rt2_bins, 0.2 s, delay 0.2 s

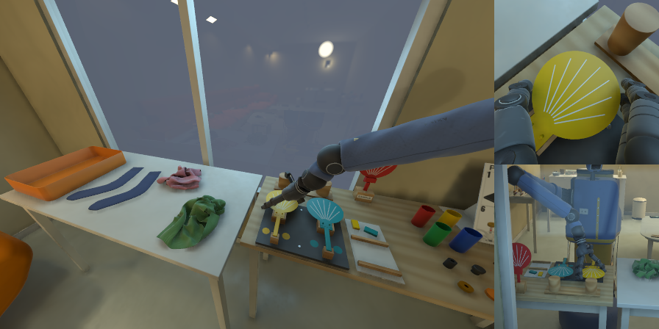R 744 75 45, 40 39 -83, 70 -72 0, 152, tips 0 -92 177, 15 90 178, -15 91 178. Camera 141 27 578, 81 30 -50, 34 -94 0

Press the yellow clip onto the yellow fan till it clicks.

0 128 121 155 128 128 128 0 128 129 128 128 126 128 128 126 128
